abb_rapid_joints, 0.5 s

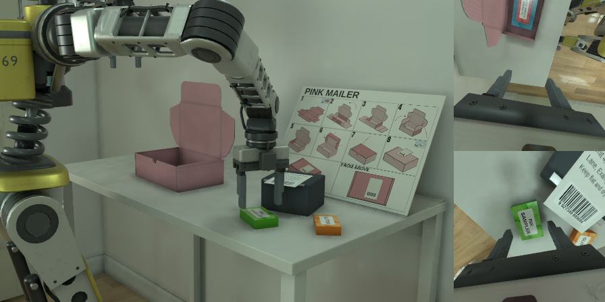R joints 95 67 -124 107 -98 61 -37, 383 -337 850, 0 0 -100, 98 -20 0, 72. L joints 128 69 -102 127 -65 101 -24, 310 260 1127, 0 0 -100, -99 -12 0, 70. Torso joints 445. Base. Camera -233 -1221 1172, 51 84 -19, 86 -52 0
T_ROB_R: MoveAbsJ [94.7,67.1,-123.6,107.4,-97.6,61.3,-37.0], vmax, fine, tool0;
T_ROB_R: g_MoveTo 72.1;
T_ROB_L: MoveAbsJ [128.4,68.9,-102.1,127.2,-64.6,100.6,-24.0], vmax, fine, tool0;
T_ROB_L: g_MoveTo 70.3;
Set_torso [445.3];
Set_base [0.0,0.0,0.0];

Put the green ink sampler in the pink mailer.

T_ROB_R: MoveAbsJ [92.8,65.8,-123.9,106.1,-98.2,59.7,-37.0], vmax, fine, tool0;
T_ROB_L: MoveAbsJ [128.3,68.9,-102.2,127.1,-64.7,100.6,-24.1], vmax, fine, tool0;
